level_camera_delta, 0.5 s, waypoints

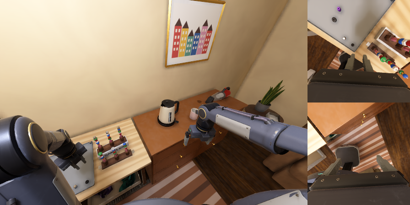R 232 505 318, 0 100 0, 100 0 5, 110. L -391 592 244, 1 100 1, 51 -1 86, 25. Base. Camera 1568, 0 60 80, 100 0 0

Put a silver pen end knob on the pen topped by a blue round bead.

R500500500 L435613446500430500500 B500500500
